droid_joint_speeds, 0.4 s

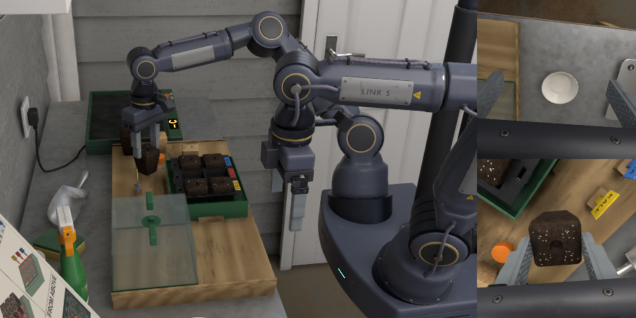R joints 20 42 26 63 -38 81 56, 580 -318 130, 0 0 -100, 75 66 0, 51. L joints -26 3 -10 93 -19 90 18, 376 215 289, 0 0 -100, 0 100 0, 110. Torso joints 522. Camera 640 1012 822, -19 -86 -48, -98 20 4

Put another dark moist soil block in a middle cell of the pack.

[-0.11, -0.41, -0.04, 0.35, 0.18, 0.07, 0.56, 0.59, 0.00, 0.00, 0.00, 0.00, 0.00, 0.00, 0.00, 0.00, 0.000]
